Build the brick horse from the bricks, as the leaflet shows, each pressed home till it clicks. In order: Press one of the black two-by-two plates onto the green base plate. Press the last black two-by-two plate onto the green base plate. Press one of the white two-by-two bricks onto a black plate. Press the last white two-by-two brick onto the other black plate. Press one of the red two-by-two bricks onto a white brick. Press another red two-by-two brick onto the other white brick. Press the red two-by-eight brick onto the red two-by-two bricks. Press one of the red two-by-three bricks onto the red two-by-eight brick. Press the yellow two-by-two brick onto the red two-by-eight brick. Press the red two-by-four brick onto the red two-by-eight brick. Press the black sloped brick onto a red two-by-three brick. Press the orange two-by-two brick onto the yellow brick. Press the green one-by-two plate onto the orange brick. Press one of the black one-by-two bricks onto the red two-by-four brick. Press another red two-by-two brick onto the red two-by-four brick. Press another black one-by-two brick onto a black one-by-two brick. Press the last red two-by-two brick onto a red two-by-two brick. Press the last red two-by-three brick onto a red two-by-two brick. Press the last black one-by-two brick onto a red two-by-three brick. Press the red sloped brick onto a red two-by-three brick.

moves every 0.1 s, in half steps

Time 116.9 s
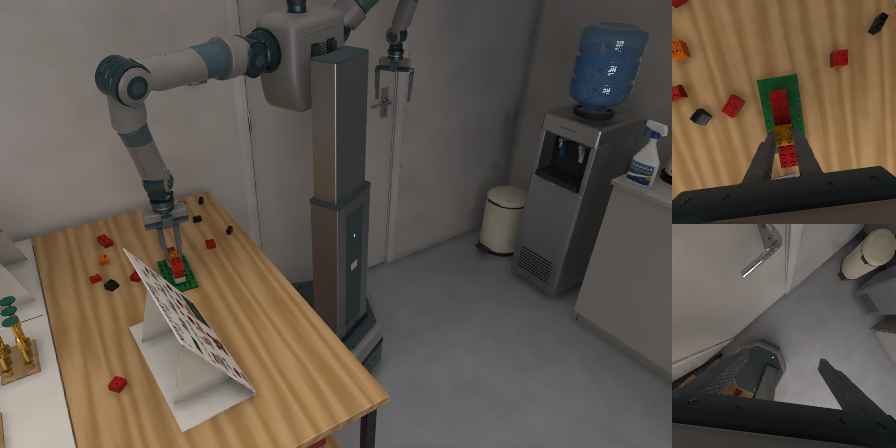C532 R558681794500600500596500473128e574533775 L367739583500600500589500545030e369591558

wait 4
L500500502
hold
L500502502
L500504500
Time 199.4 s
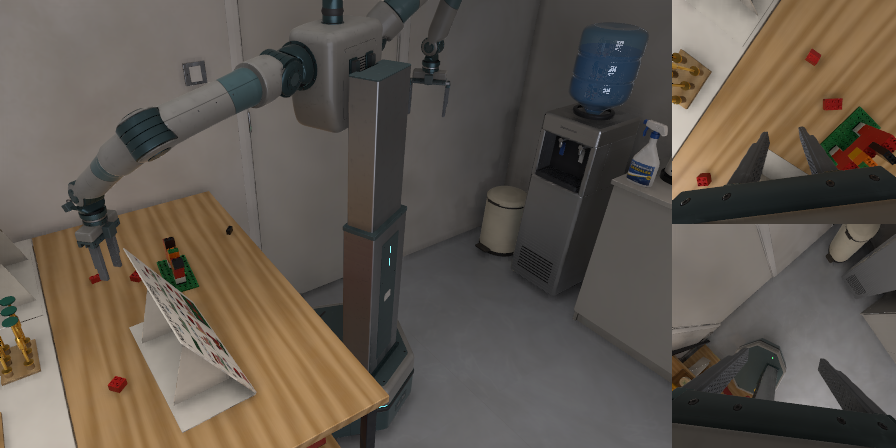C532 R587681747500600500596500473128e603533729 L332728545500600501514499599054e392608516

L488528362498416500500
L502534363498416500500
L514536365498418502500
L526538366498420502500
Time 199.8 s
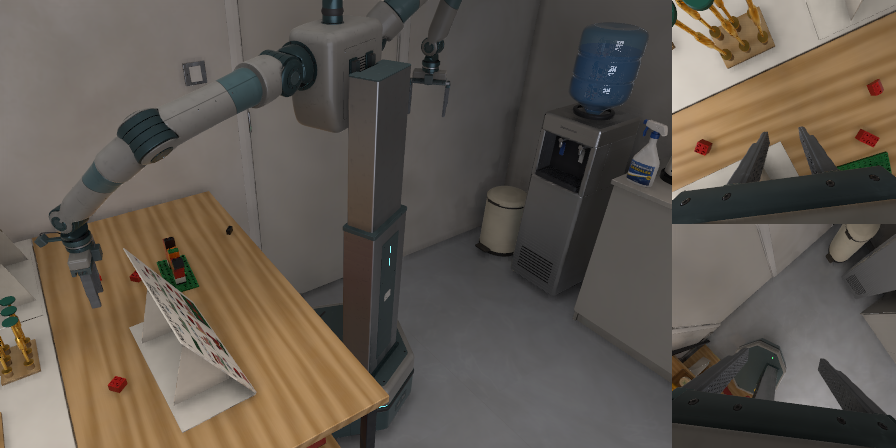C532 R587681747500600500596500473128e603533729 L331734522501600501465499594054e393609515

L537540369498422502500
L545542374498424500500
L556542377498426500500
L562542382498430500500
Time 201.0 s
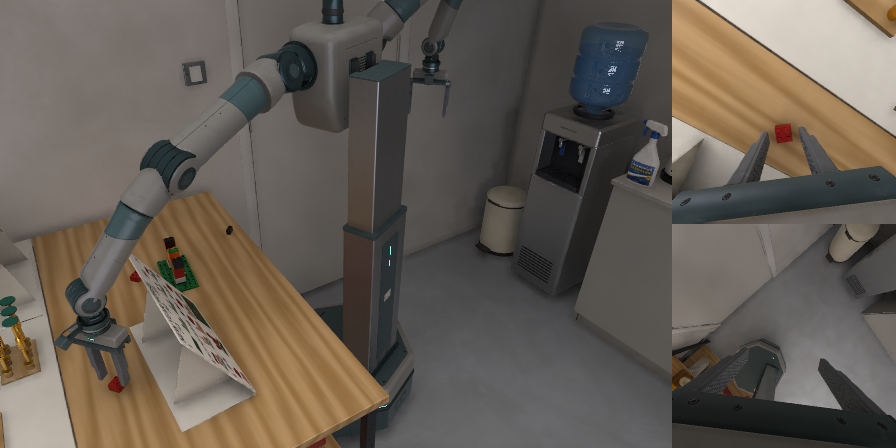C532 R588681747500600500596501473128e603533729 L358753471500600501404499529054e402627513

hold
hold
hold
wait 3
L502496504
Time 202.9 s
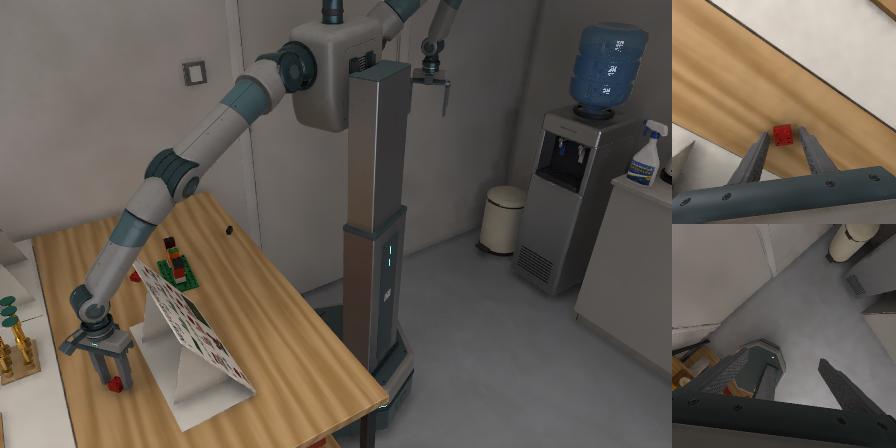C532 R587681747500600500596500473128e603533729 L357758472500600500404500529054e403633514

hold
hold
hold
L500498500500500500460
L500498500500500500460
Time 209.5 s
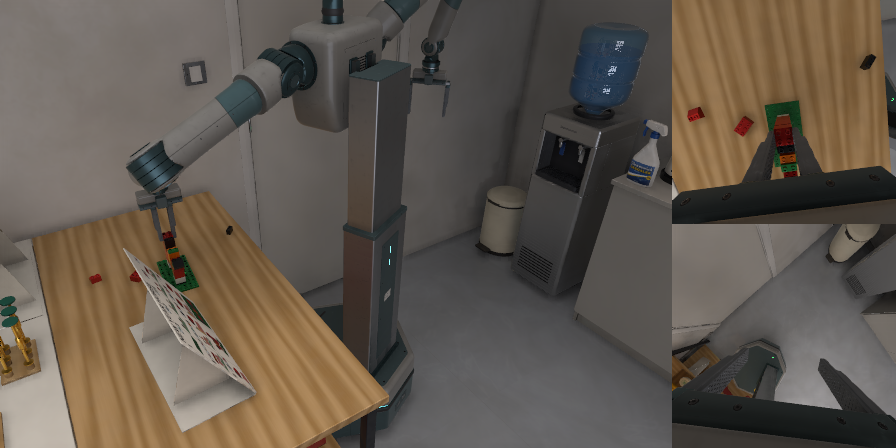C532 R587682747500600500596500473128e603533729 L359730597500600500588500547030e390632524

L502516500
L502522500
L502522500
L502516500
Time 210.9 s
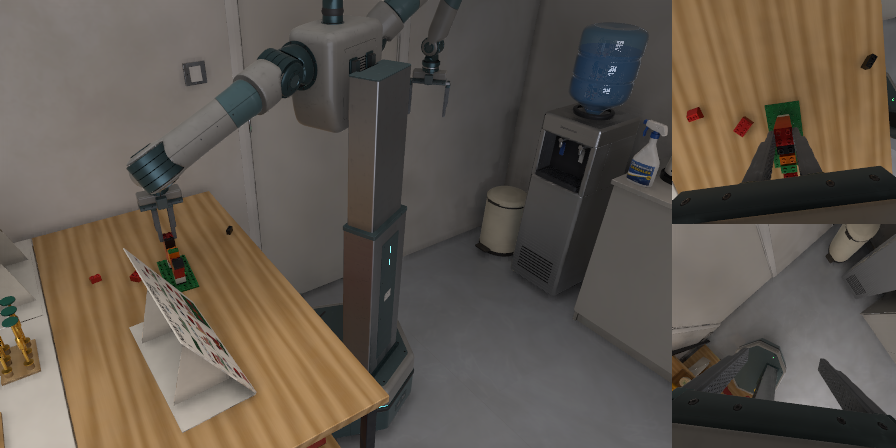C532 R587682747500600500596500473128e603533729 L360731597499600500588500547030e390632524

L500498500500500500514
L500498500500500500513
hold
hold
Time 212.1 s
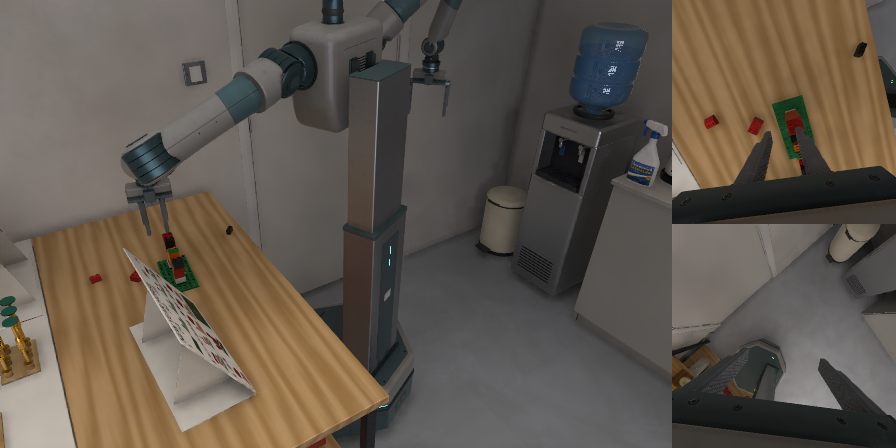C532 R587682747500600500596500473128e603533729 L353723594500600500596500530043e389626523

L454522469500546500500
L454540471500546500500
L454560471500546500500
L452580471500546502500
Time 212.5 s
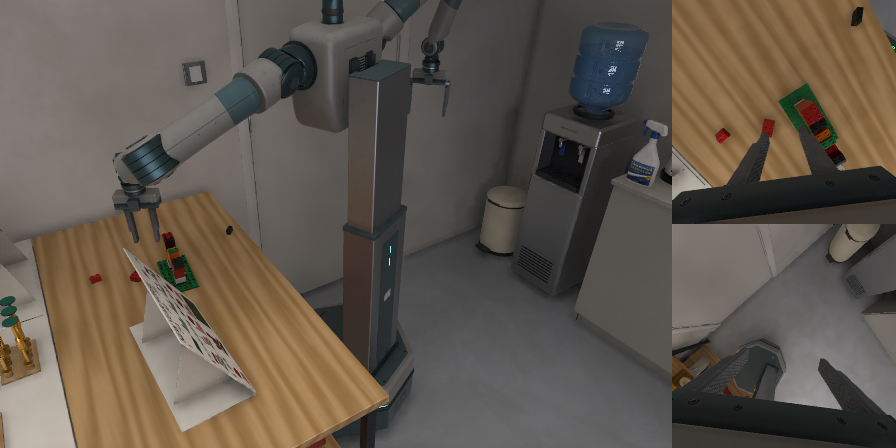C532 R587682747500600500596500473128e603533729 L346728589501600500600499507054e388628524

L454594471500546502500
L454598471500544502500
L458594473498538502500
L465578478498528502500
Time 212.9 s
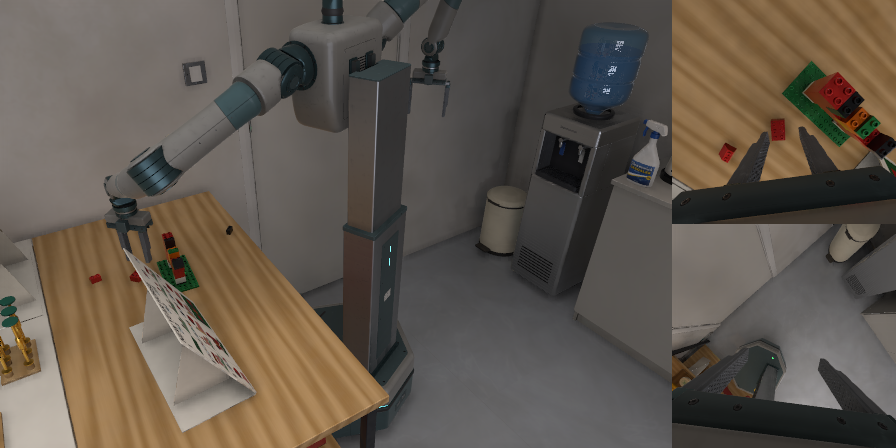C532 R587681747500600500596500473128e603533729 L337745584501600501598499478054e387638529

L476556483498518502500
L487530490
hold
hold
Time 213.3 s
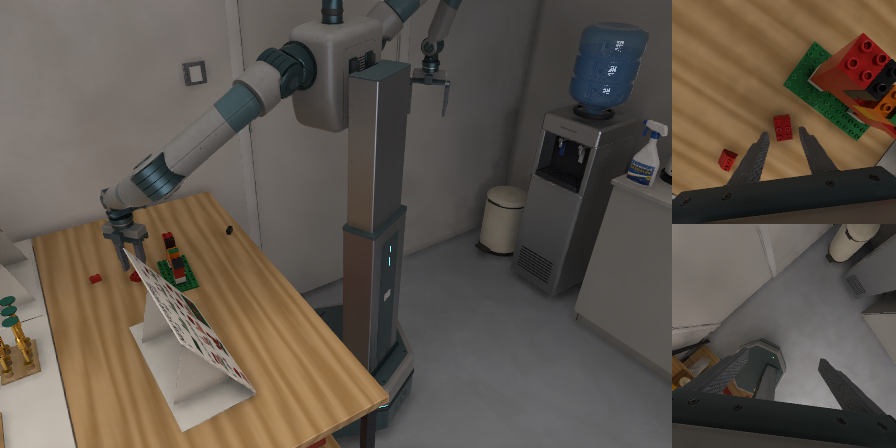C532 R587682747500600500596500473128e603533729 L334753582500600500595500470054e387642532

hold
L500516500
L500532500
L500536500
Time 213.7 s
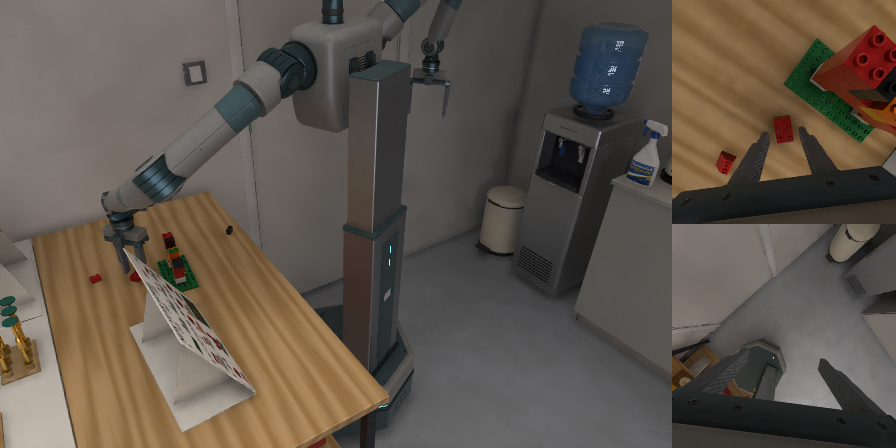C532 R587682747500600500596500473128e603533729 L334755582500600500595500470054e387644533

L500526500
hold
hold
L502500500
hold
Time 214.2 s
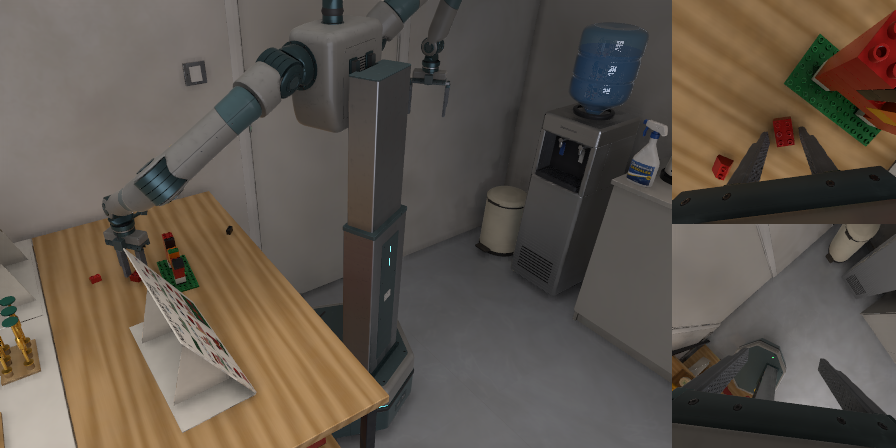C532 R587682747500600500596500473128e603533729 L333758582500600500595500470054e387646534

hold
L500498500502500500460
L500498500502500500460
L500498498500500500466
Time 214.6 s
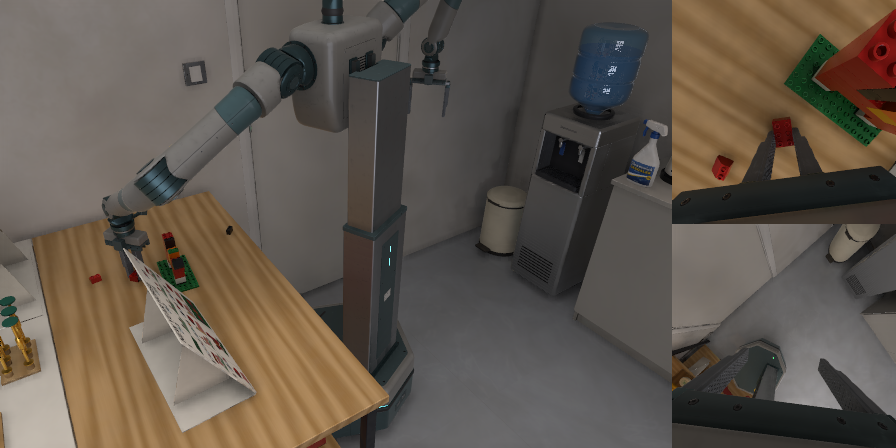C532 R587682747500600500596500473128e603533729 L333759582500600500595500470030e387646534

L502498500
L502482500
L504454503
L513424507500492500500
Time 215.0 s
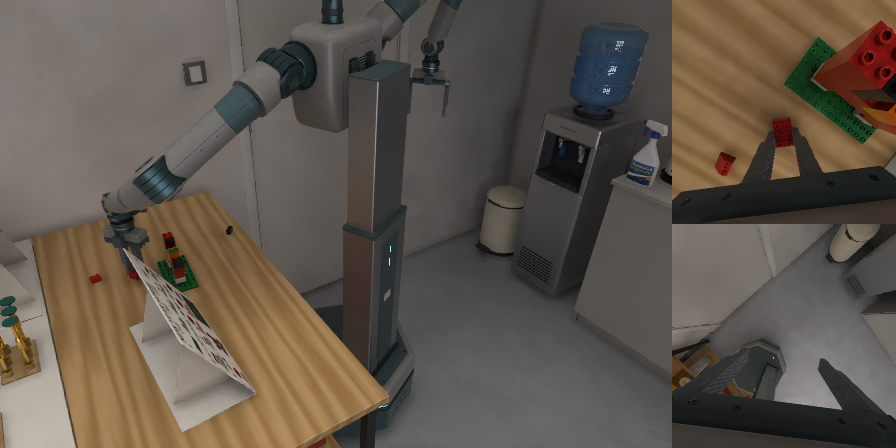C532 R587681747500600500596500473128e603533729 L334755582500600500596500470030e387645533

L528404517502480500500
L541396523502466500500
L552394528500458498500
L554398532500454498500
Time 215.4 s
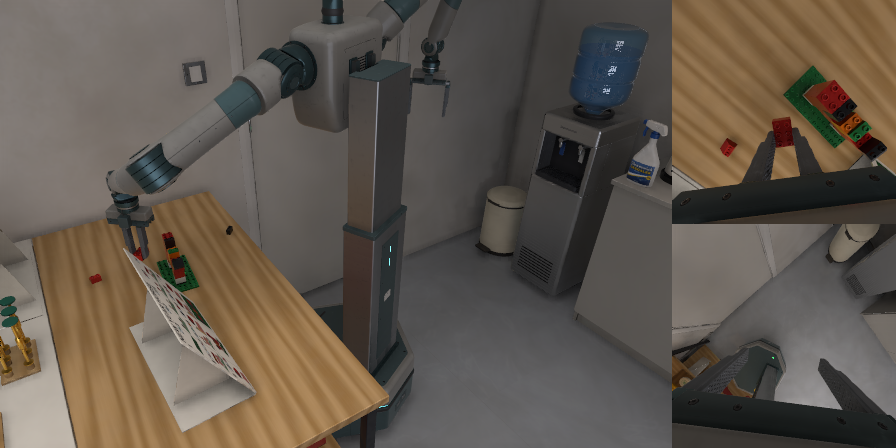C532 R587682747500600500596500473128e603533729 L340738586499600500599501489030e388634527

L554404532500452498500
L554420532500450498500
L552438534502450498500
L552456534502450498500
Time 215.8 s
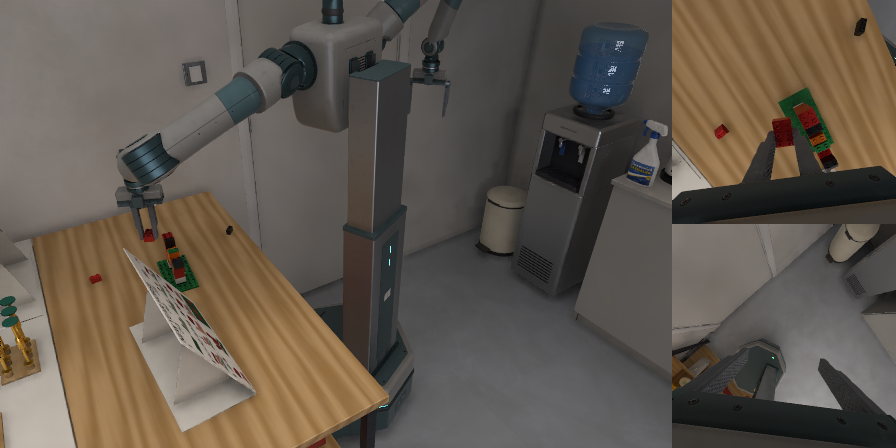C532 R587682747500600500596500473128e603533729 L348726591500600500599500514030e388627523

L554468532500450500500
L552478532500454500500
L550488530500462500500
L539498524500472498500
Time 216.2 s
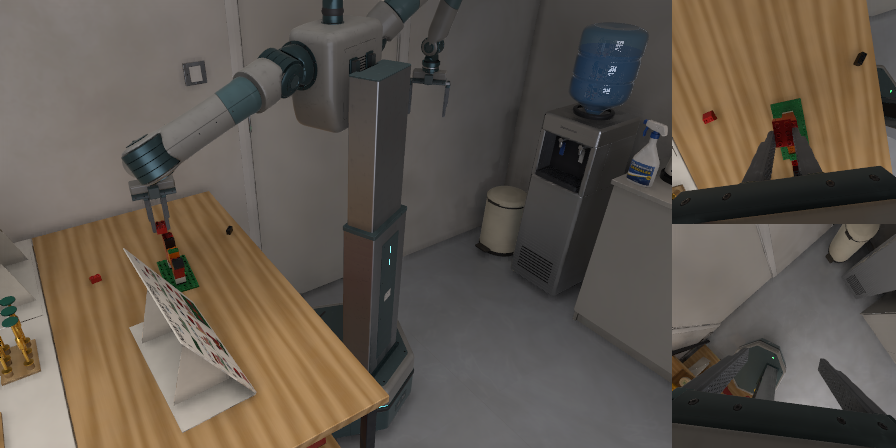C532 R587682747500600500596500473128e603533729 L357721597500600500591500542030e389626523

L524508515
L511510505
L504508502
hold
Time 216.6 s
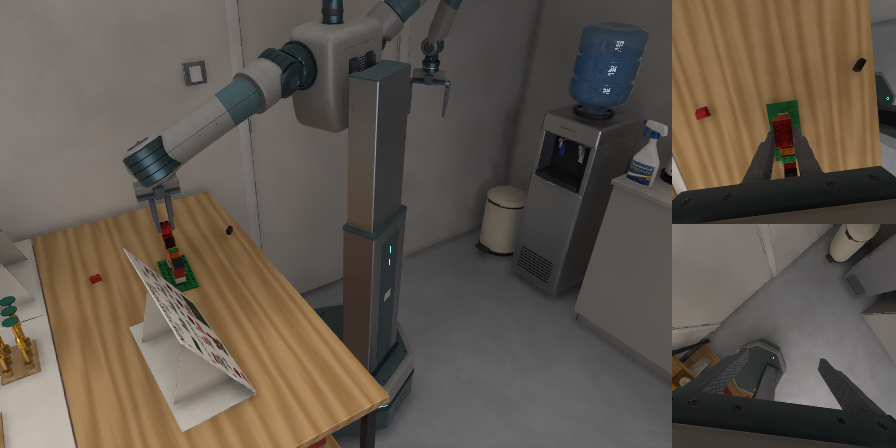C532 R587682747500600500596500473128e603533729 L359723598500600500589500546030e389628523

hold
hold
L500506500500500502500
L500512500
L502514500
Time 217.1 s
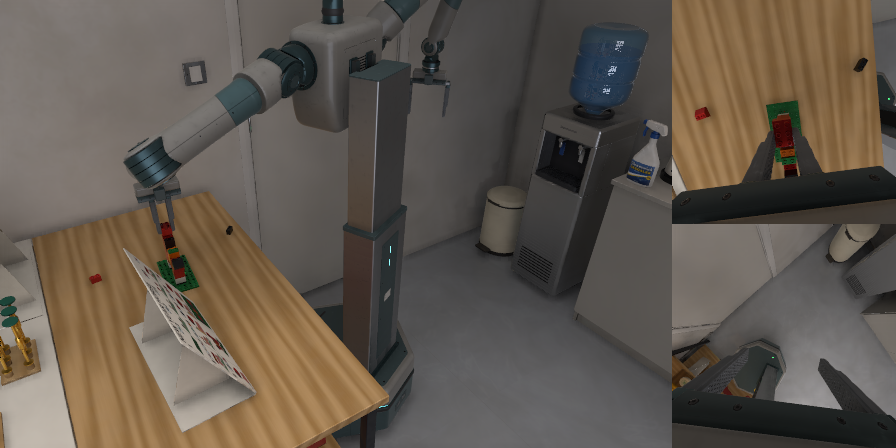C532 R587682747500600500596500473128e603533729 L359724598500600500589500546030e389629523

hold
hold
L500500500
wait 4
L500500500
L500502500
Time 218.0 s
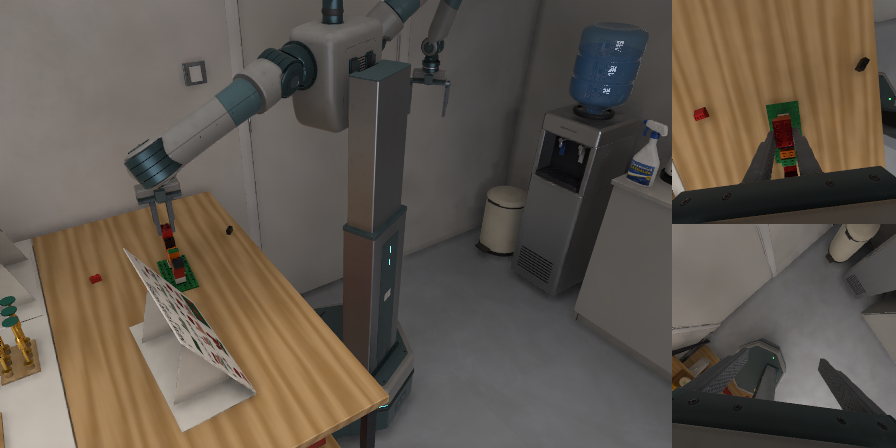C532 R587682747500600500596500473128e603533729 L359725598500600500589500546030e389630524

L500504500
L502506500
L502508500
L502516500
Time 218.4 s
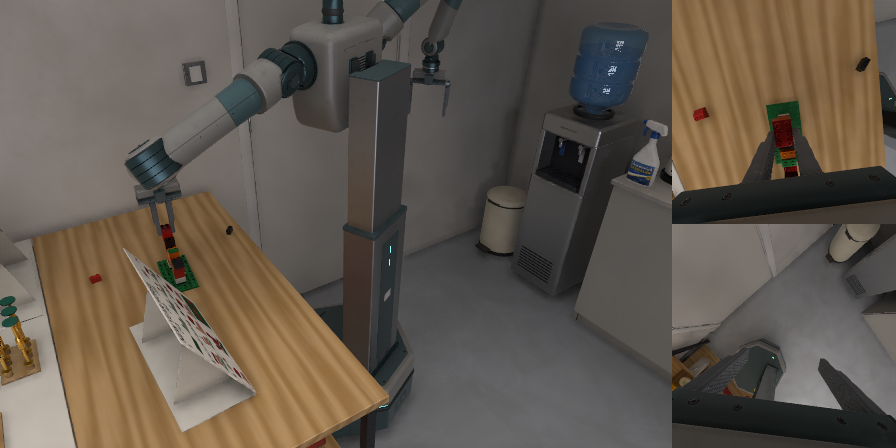C532 R588682747500600500596500473128e603533729 L359726598500600500589500546030e389630524

L502524500
hold
hold
L502516498
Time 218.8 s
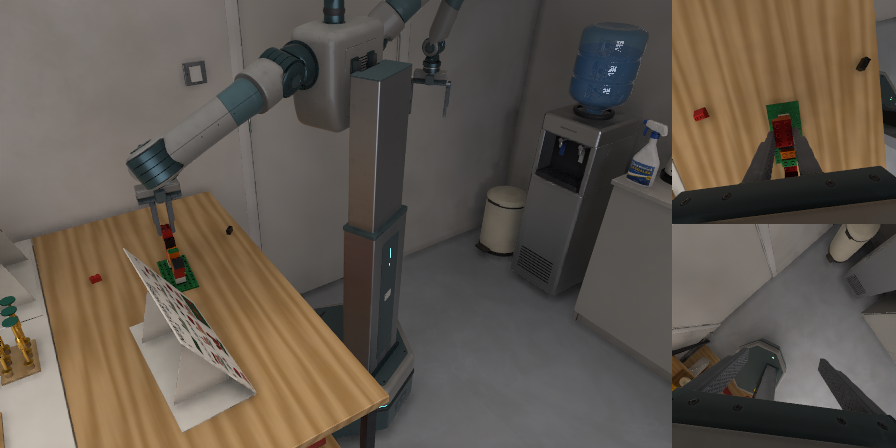C532 R588682748499600500596501473128e603533729 L359726598500600500589501546030e389631524

L502510498502500500500
L502508498
hold
hold
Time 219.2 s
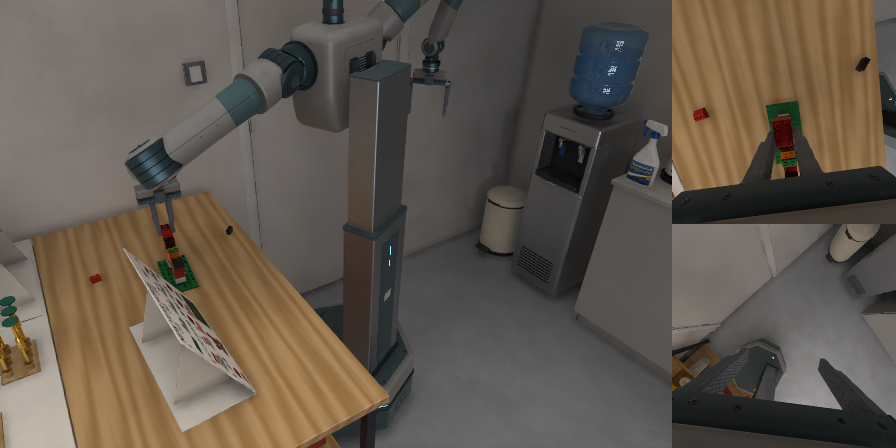C532 R588682748500600500596500473128e603533729 L359726598500600500589500546030e389630524

hold
L502502500
L502494500
hold
L502492498
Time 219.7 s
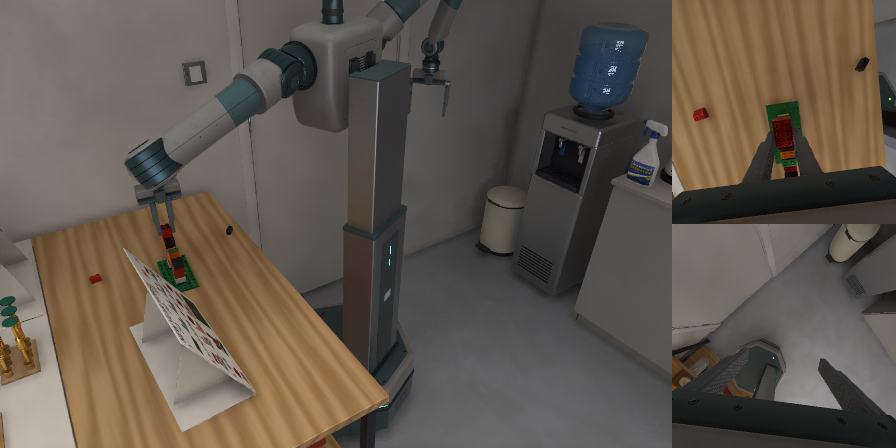C532 R587682747500600500596500473128e603533729 L359725598500600500589500546030e389630523

L504496500
L504498500
L502502500
L500506500
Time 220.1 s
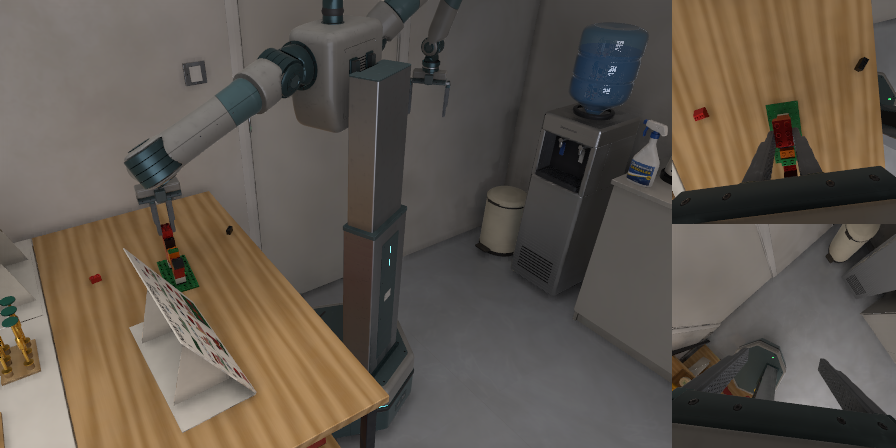C532 R587682747500600500596500473128e603533729 L360725598500600500589500546030e389629523

L500508500
L500510500
L502516500
L502524500
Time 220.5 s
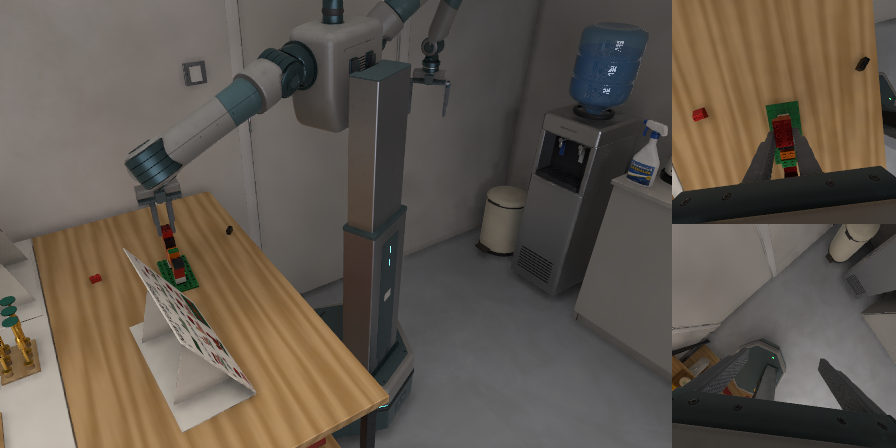C532 R588682747500600500596500473128e603533729 L359726598500600500589500546030e389630524

L502524500
L502518500
L502510500
L502502500
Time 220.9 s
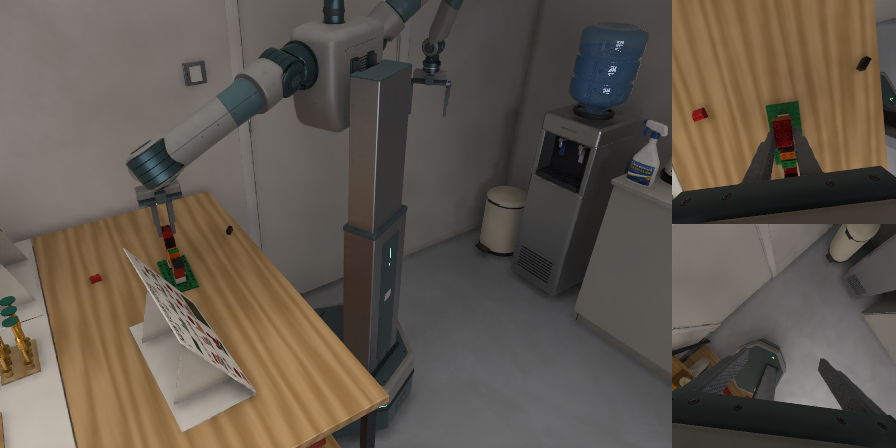C532 R588682748499600500596501473128e603533729 L359727598499600500589501546030e389631524

L502500500
hold
hold
L502500500
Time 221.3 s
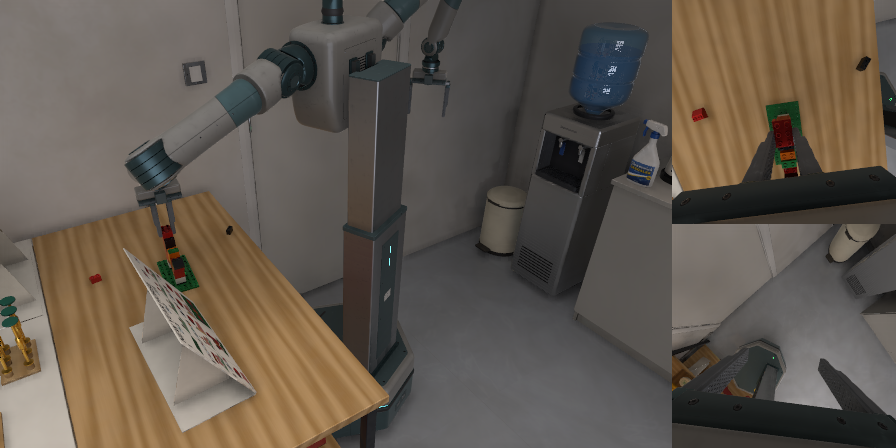C532 R587682747500600500596500473128e603533729 L359727598500600500589500546030e389630524

hold
hold
L502500500500500500514
L502500500500500500513
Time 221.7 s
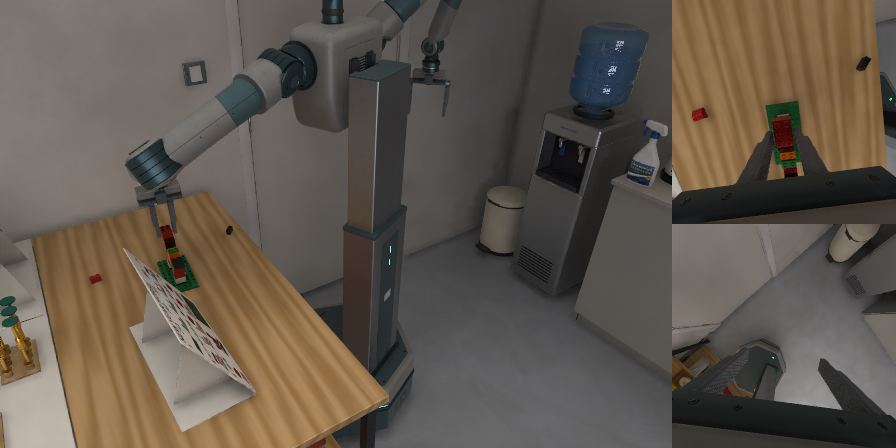C532 R587682747500600500596500473128e603533729 L359727598499600500589500546044e389630524

hold
hold
L500486500
L502462502
L507446509500498500500
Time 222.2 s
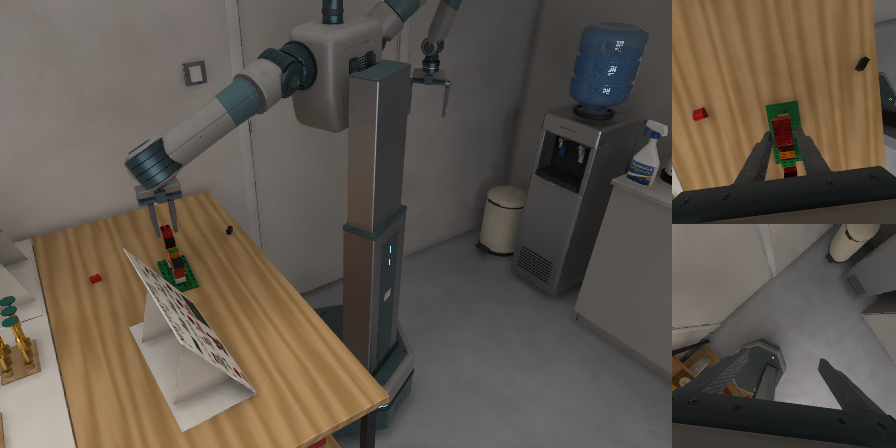C532 R587682747500600500596500473128e603533729 L360725598500600500589500546043e389629523

L517448520500492500500
L529468539500484500500
L541488560500472500500
L549510573500462500511
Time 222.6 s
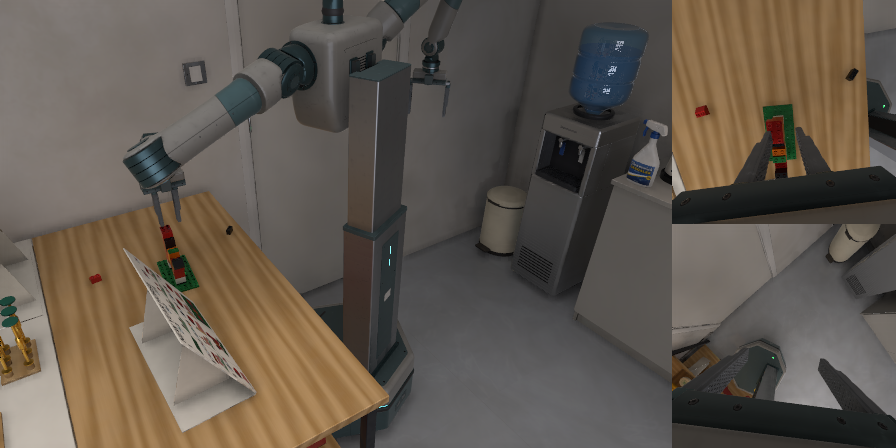C532 R587682747500600500596500473128e603533729 L364718603499600500585500553043e388630525

L554526578500458500500
L556542580500456498500
L556552580500456500500
L558558580500454500500
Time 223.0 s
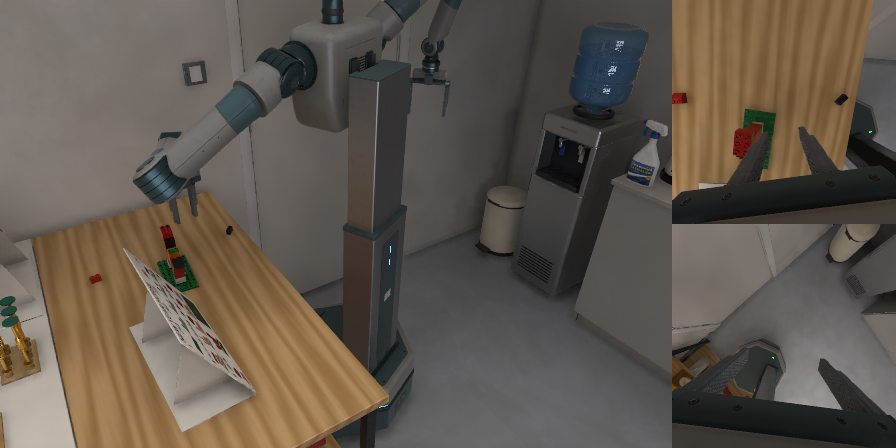C532 R587682747500600500596500473128e603533729 L372724616500600500569500573054e388646534

L558560580500454500500
L556562580500454500500
L556562580500456500500
L556562580500456500500
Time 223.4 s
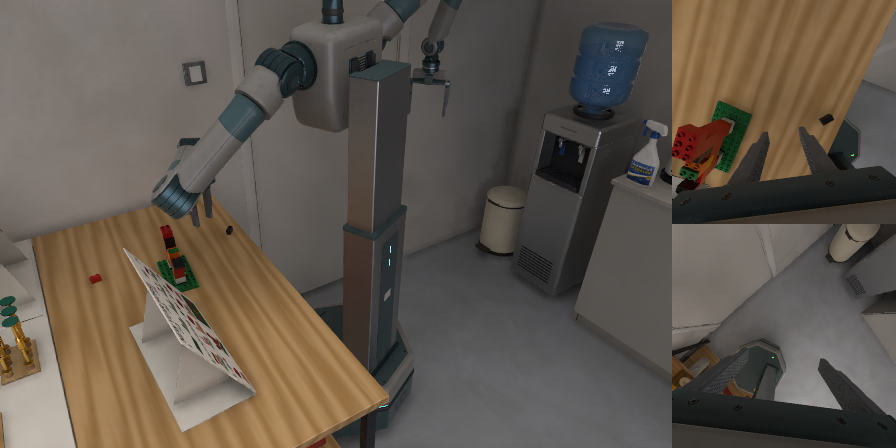C532 R587682748500600500596500473128e603533729 L382735630500600500547500588054e392664546

L558562580502456500500
L556564580502456502500
L555564576500458502500
L548558569500466502500e541564570
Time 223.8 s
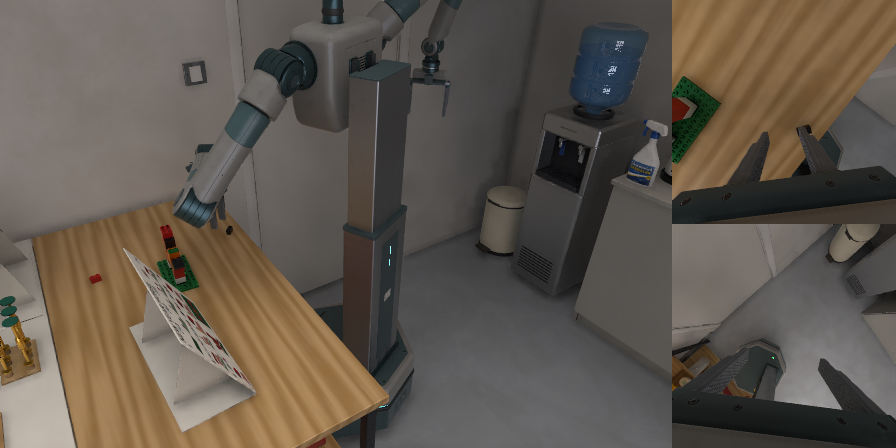C532 R587682748500600500596500473128e603533729 L390744642500600500526500597054e400679559

L541546556500478500500
L527532539500488500500
hold
hold
